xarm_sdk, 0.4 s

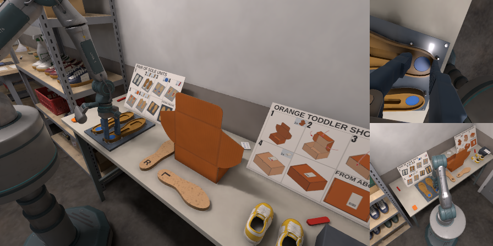R 291 -286 43, -20 -1 -98, -94 30 19, 44. Base. Camera -268 -917 613, 78 31 -54, 37 -93 1
arm.set_servo_cartesian([290.6, -285.8, 43.1, 169.1, -4.2, -106.7])
arm.set_gripper_position(414)
base.move(0.0, 0.0, 0.0)

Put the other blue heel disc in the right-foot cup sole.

arm.set_servo_cartesian([300.9, -275.2, 72.9, 168.9, -4.2, -106.7])
arm.set_gripper_position(412)
base.move(0.0, 0.1, 0.0)
